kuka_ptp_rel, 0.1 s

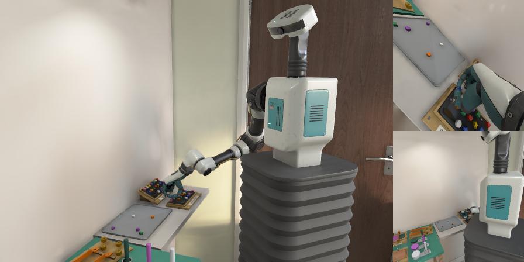R joints -29 40 112 5 -49 51, 329 -423 863, 4 -1 -100, 92 -39 4, 1, tips 17 32 106, 19 53 108, 6 44 69, -10 41 62, -22 40 56. Torso joints 453. Base. Camera 693 866 1445, -35 -92 -19, -93 36 0

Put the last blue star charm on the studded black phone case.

PTP_REL {A1 -1.66, A2 0.74, A3 0.24, A4 -0.57, A5 1.60, A6 0.73}
GRIP(0.0)
